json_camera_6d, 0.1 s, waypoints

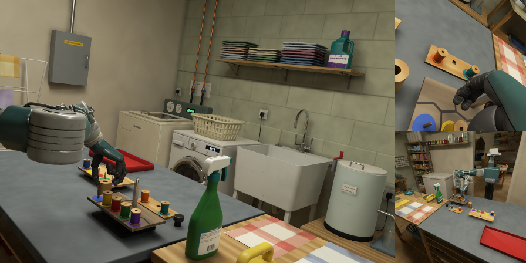R -279 152 1029, -15 98 15, 85 5 52, 40, tips 15 19 124, 24 74 125, 7 74 125, -10 40 66, -21 39 60. Base. Camera 454, 15 -98 -15
{"arm": {"position": [-0.279, 0.152, 1.029], "rotation": [-0.498, -0.205, 0.842, 0.854, 0.050, 0.518], "gripper": 0.040, "thumb": [0.015, 0.019, 0.124], "index": [0.024, 0.074, 0.125], "middle": [0.007, 0.074, 0.125], "ring": [-0.010, 0.040, 0.066], "little": [-0.021, 0.039, 0.060]}, "base": [0.000, 0.000, 0.000]}

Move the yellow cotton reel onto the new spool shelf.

{"arm": {"position": [-0.267, 0.155, 1.007], "rotation": [-0.499, -0.197, 0.844, 0.855, 0.045, 0.516], "gripper": 0.039, "thumb": [0.015, 0.020, 0.124], "index": [0.024, 0.074, 0.125], "middle": [0.007, 0.074, 0.125], "ring": [-0.010, 0.041, 0.065], "little": [-0.021, 0.039, 0.059]}, "base": [0.000, 0.000, 0.000]}
